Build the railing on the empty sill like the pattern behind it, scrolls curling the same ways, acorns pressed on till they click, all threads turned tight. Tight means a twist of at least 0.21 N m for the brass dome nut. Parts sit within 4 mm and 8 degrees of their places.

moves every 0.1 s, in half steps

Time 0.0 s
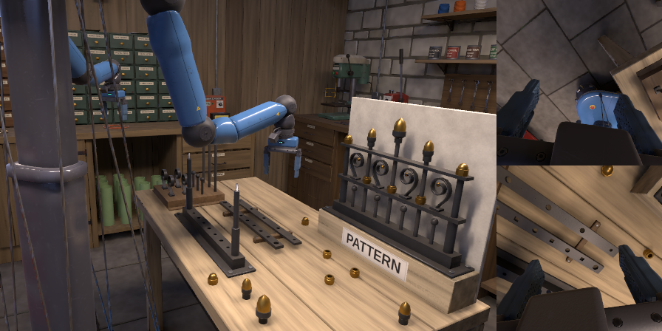C515 R533592568500600500596500472094e467548525 L348568697500600500596500472094e345512617

hold
R509490482
R526476455503502499500
R544464431509506496500
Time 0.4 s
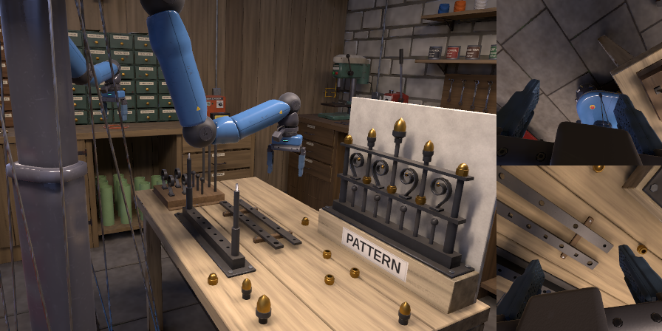C515 R535590563500600501596500471094e468548524 L348568697500600500596500472094e345512617

R552458417514510496500
R555454409516512495500
R557452410518514492500
R557454410519516490500
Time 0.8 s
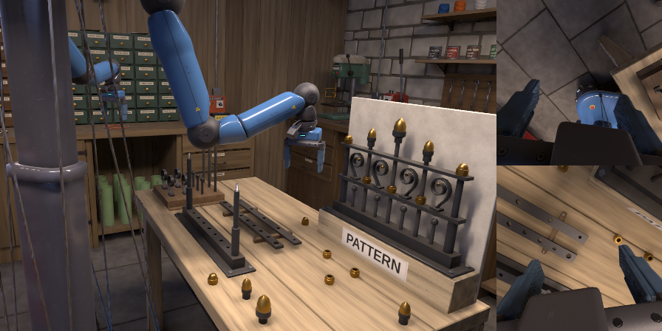C515 R549579542506599515592500461094e472548518 L348568697500600500596500472094e345512617

R556454412521516491500
R558452413522516489500
R559452411521516486500
R559452411521516486500
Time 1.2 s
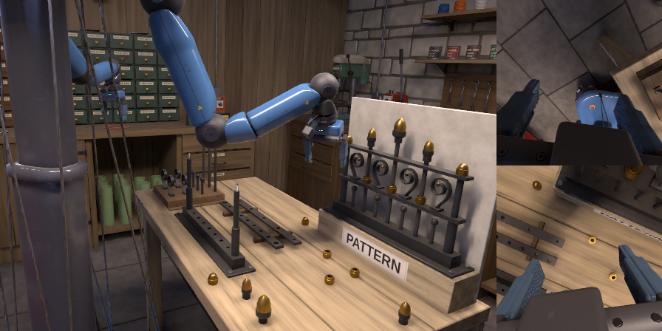C515 R562568523517594530587500450094e478546510 L348568697500600500596500472094e345512617

R559450411521518486500
R559450411521518486500
R560452410519516485500
R560452410517516486500
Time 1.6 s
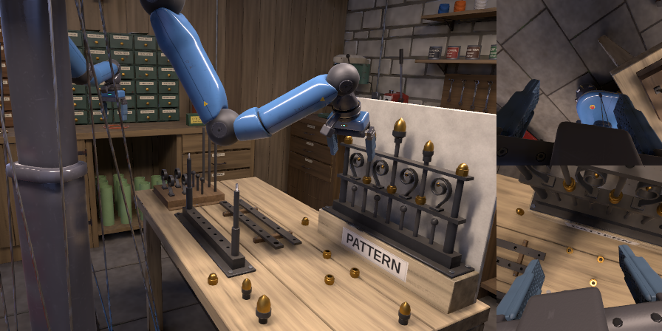C515 R576557504531586541580500440094e487541500 L348568697500600500596500472094e345512617

R557450410517516486500
R557450410514514487500
R555452409511512488500
R548460424507508490500
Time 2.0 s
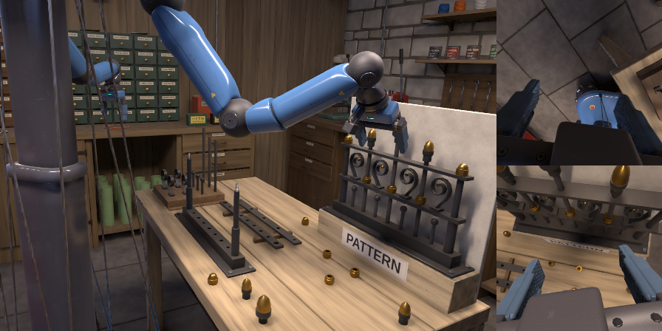C515 R589547484542578546574500432094e496533489 L348568697500600500596500472094e345512617

R535470444505504496500
R521482466
hold
hold
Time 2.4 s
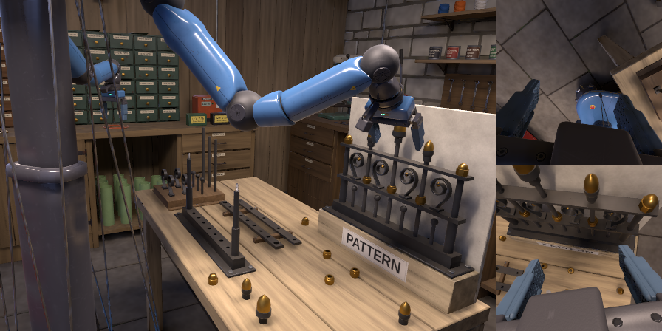C515 R593544478544577547573501432094e501528484 L348568696500600500596500472094e345512617

R499498502
hold
hold
B500500499
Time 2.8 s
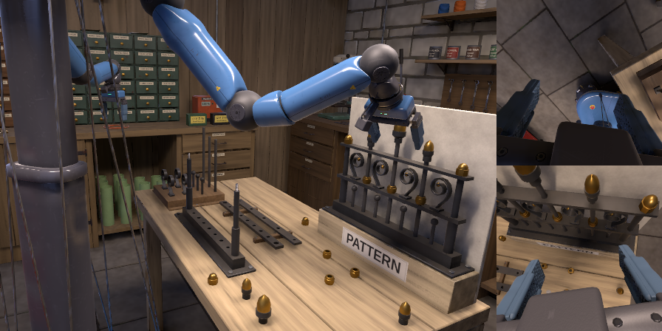C515 R593543478544577547573500432094e501528484 L348568697500600500596500472094e345512617

B501498494
B502495484
B503492472
B505490461
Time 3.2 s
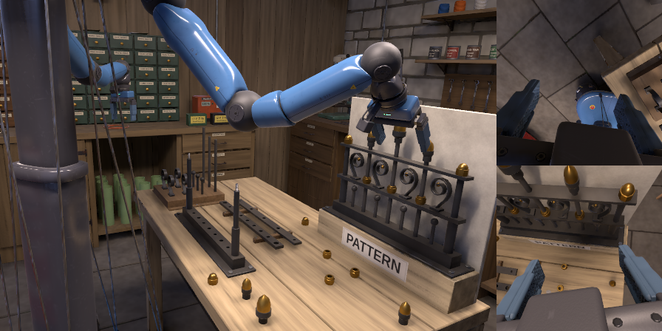C515 R592543466547577544569500427094e501528479 L361568699500600500594500466094e352512619

B506487452
B507485444
B507483436
B507481431
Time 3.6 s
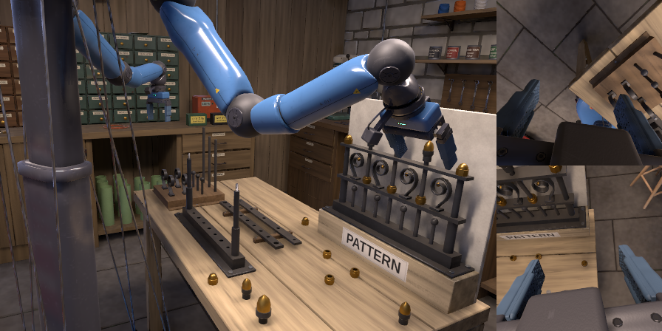C515 R591544436553577536557500418094e502528461 L398568702500600500588500452094e378512624

B508480426
B508480423
B508479422
B508479424
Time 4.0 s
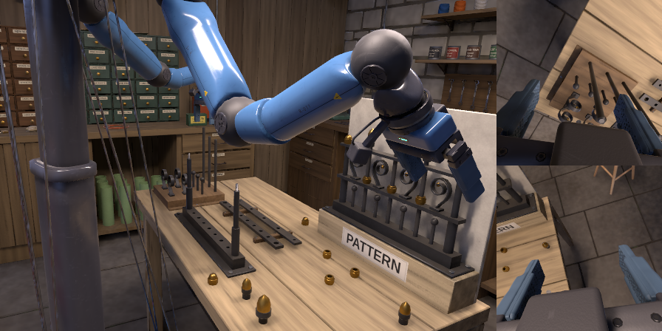C515 R576544386560577522533500406094e498528436 L459568693500600500572500431094e415512624

B509480426
R498500499 L498498499 B508481429
B507482434
B506485442
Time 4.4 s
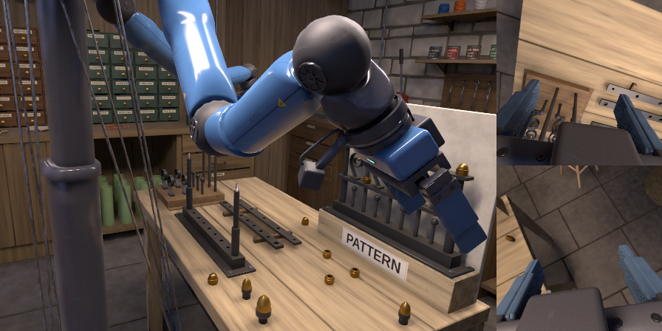C515 R556544349564577508513500401094e489528415 L506568674500600500556500417094e449512615

B506487450
B505489459
B504492469
B502495480
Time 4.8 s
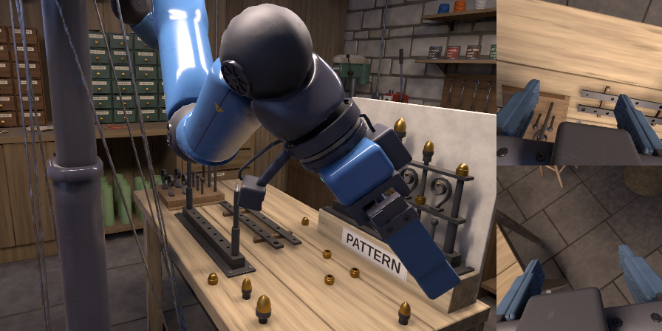C515 R542544333564577502502501400094e481528403 L528568660500600500547500412094e468512607

B501498491
hold
hold
hold
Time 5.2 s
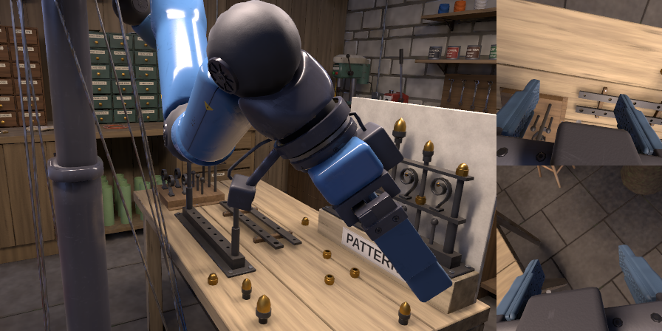C515 R540543331564577500500500400094e480528402 L530568659500600500545500411094e470512606

hold
hold
R514490528501500498500 L474512486501494498460
R529478564500500496500 L444526470500488496460
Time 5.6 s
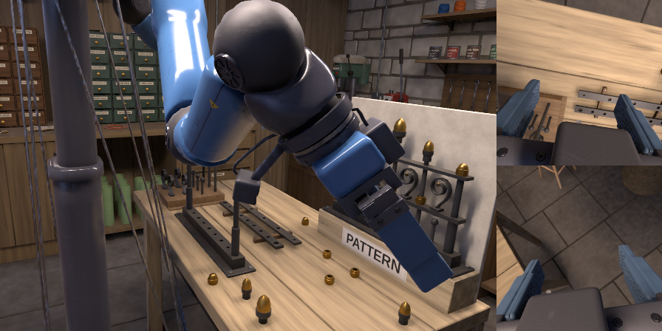C515 R542542335565576501500501400094e481529403 L526570657501600501548500412094e468516605

R537468588499502493500 L423536457499476493460
R540460599499502488500 L417536448501466489500
R544460603500502487500 L412540444504458488460
R548462601500504484500 L412540444505452487468
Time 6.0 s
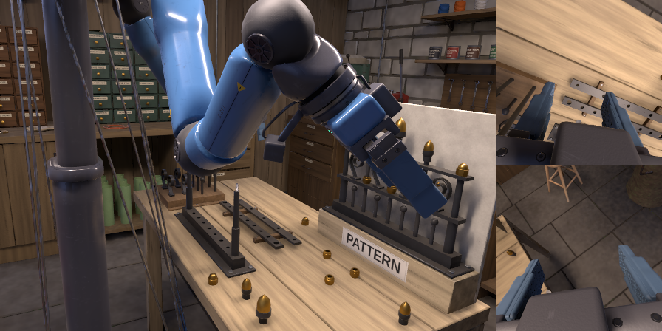C515 R551534357571570498498500400094e482538416 L509578645509599504570497428052e450537591

R549464599501504482500 L412542448509450487500
R549464599501502482500 L410546456510450490500
R546462600499502481500 L408548469513450493500
R545460602500504479500 L405552483514452496500
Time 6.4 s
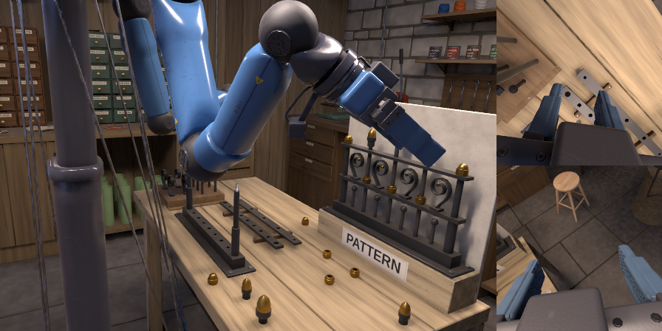C515 R561526379580560495495500400094e482544429 L489588636512598518591496459042e430549573

R545460602500504479500 L402554497514456499500
R548460601500502479500 L400554505513458500500
R548460601499502481500 L401554510512462502500
R546460600499504481500 L406556515510468503500
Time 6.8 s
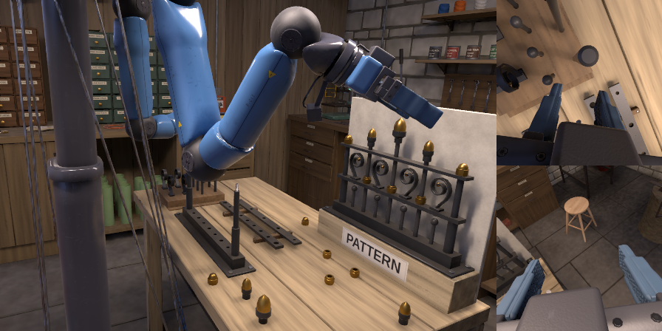C515 R569518399587549493492500400094e481548442 L470598637506596529599498485042e416552559

R544460599499504481500 L423556513507480504500
R544462599499502481500 L442552510504490502500
R546462600498502483500 L467544507
R545460602497504485500 L489538503
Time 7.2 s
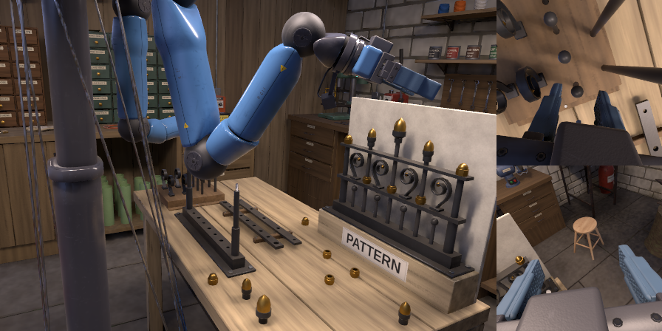C515 R580509424593536489489500401094e480550451 L456611639502595532600500496042e412552554

R544462599498502487500 L500522500
R541466592499502488500
R533472574
R522480553500500496500
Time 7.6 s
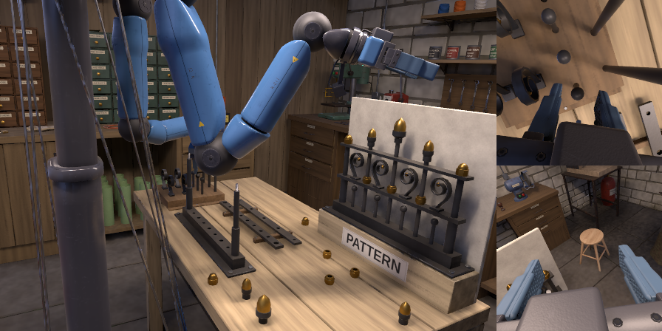C515 R588502442595529487487500401094e485549456 L457612639501595532600500495042e412552554

R511488526
hold
hold
hold
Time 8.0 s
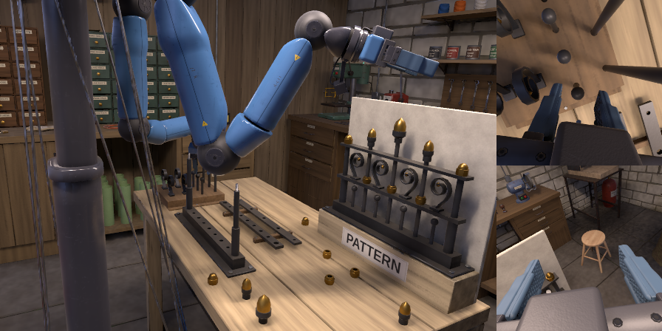C515 R589501444595529488487500401094e487549457 L457612639502595532600500495042e412552554

R500500500 L500524500
L501548503
L501548503
L499536502
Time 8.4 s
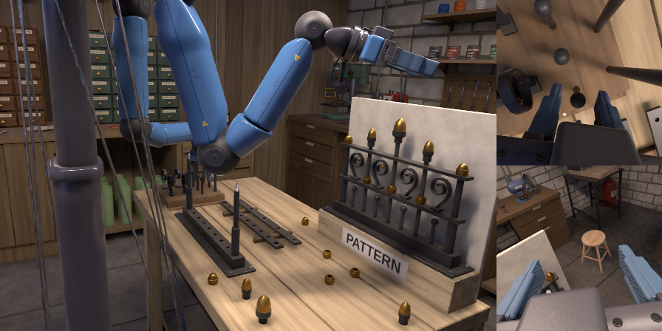C515 R589501444595529488487500401094e486549457 L457621640501595532600500495042e412552555

L500520500
hold
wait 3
L498500499500500500460
L498500499500500500460
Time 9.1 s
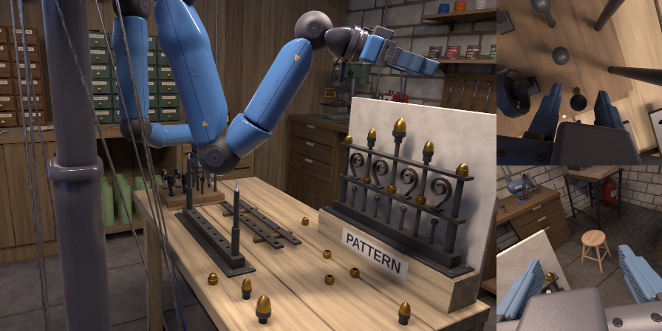C515 R589501444595529488487500401094e486549457 L457623639501595532600500495042e413552555

L500500500500500500460
hold
hold
L500498500500500500473
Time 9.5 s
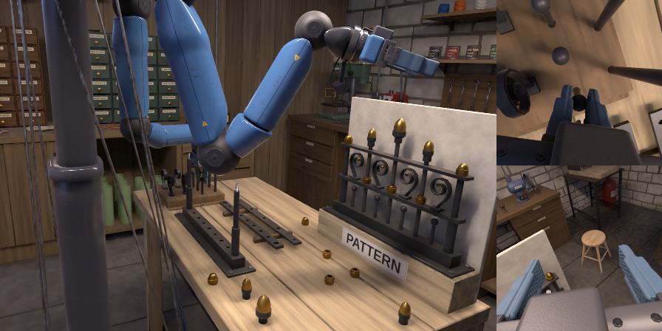C515 R589501444595529488487500401094e486549457 L457623639501595532600500495018e413552555

hold
hold
L500496500
L500472500
L501446498
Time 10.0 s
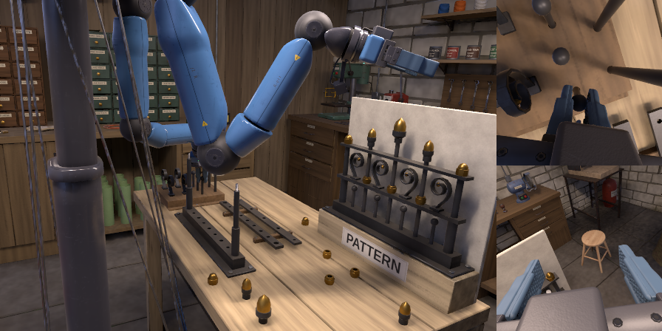C515 R589501444595529488487500401094e486549457 L457620640502595532600500495018e412552555

L506434494500504500500
L514432483500510500500
L532428461500526500500
L549426438500544500500
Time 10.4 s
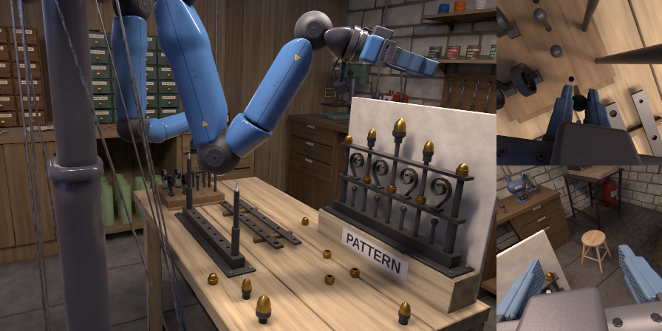C515 R589501444595529488487500401094e486549457 L461605635505595532599500485018e410552552

L554434420498556499500
L553442406497562501500
L547454396497564501500
L540466392498566499500
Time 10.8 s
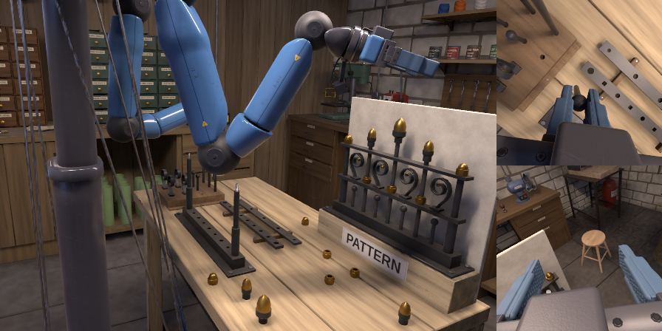C515 R589501444595529488487500401094e486549457 L472592615517595526583500444018e404551547

L533474388498568499500
L529480386497568501500
L527486387497568501500
L524490388498568499500
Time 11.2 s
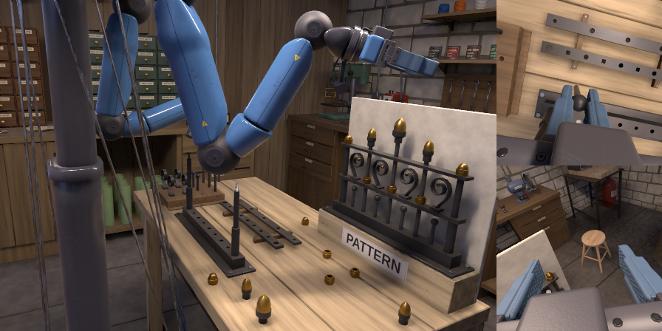C515 R589501444595529488487500401094e486549457 L479587591527595514545500411018e395549546

L520494386498568499500
L520496386498566499500
L519500385497566501500
L517502384498568499500
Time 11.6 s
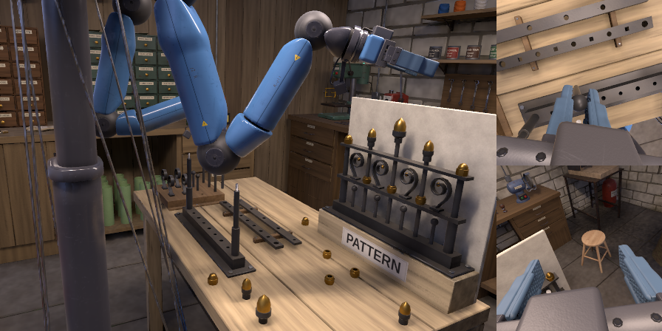C515 R589501444595529488487500401094e486549457 L484586567530595499497500400018e390549552

L516506381498568499500
L515510379498568499500
L513518378498568499500
L513528380498566499500
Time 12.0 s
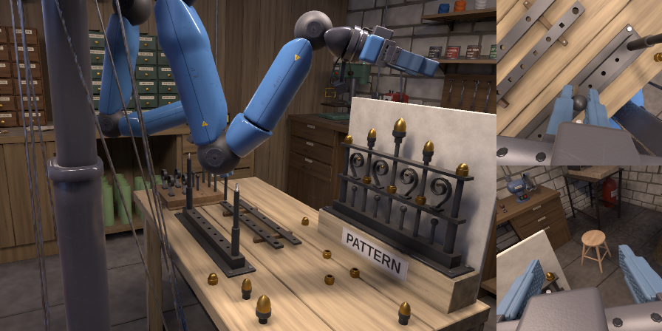C515 R589501444595529488487500401094e486549457 L487588544528595486454500411018e394550559

L513542382498564499500
L512558393498560499500
L509572412498552499500
L506580433498540499500
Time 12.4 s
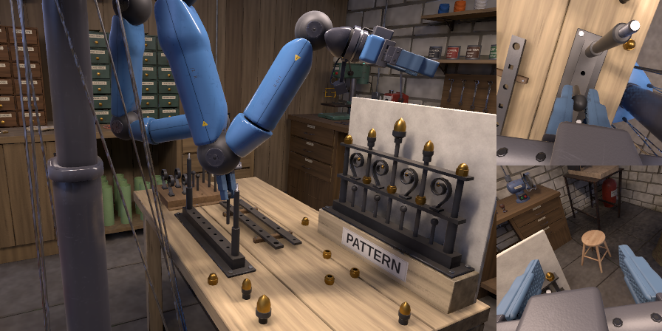C515 R589501444595529488487500401094e486549457 L490600518517595474416500445018e405551560

L502572462498522499500
L500554487
L498528499
L499508502500500500500
